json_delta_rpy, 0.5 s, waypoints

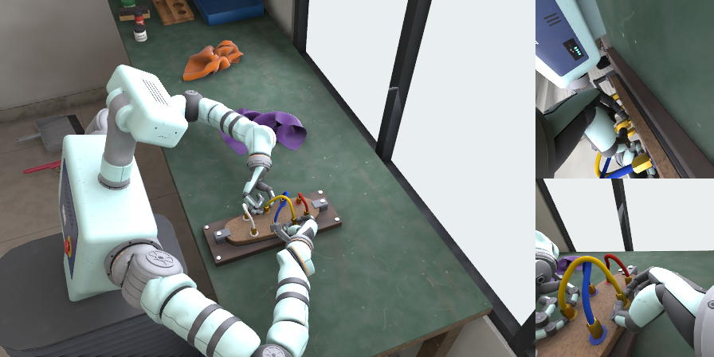R 510 -106 43, -13 82 -56, 99 15 0, 4, tips 18 27 90, 16 49 92, 6 37 53. L 459 -52 48, 25 -87 -43, 96 27 0, 3, tips 4 -27 90, 15 -49 94, 5 -38 53. Base. Camera 150 -820 1084, 25 62 -74, 93 -38 0

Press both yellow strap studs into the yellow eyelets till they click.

{"right": {"position": {"x": 2.5, "y": -20.9, "z": 16.6}, "rotation": {"roll": -0.1, "pitch": 0.1, "yaw": -0.1}, "grip": 0.15, "thumb": {"thumb_x": -2.7, "thumb_y": -6.1, "thumb_z": 0.5}, "index": {"index_x": -1.2, "index_y": 7.6, "index_z": -0.1}, "middle": {"middle_x": 0.0, "middle_y": -0.7, "middle_z": 5.9}}, "left": {"position": {"x": -7.1, "y": 22.1, "z": 13.9}, "rotation": {"roll": -0.2, "pitch": -0.2, "yaw": 0.0}, "grip": 0.15, "thumb": {"thumb_x": 8.2, "thumb_y": 7.5, "thumb_z": 0.5}, "index": {"index_x": -0.4, "index_y": -7.1, "index_z": -1.6}, "middle": {"middle_x": 0.0, "middle_y": 1.1, "middle_z": 5.8}}, "base": {"forward": 0.3, "left": -0.2, "turn_left": 0.0}}
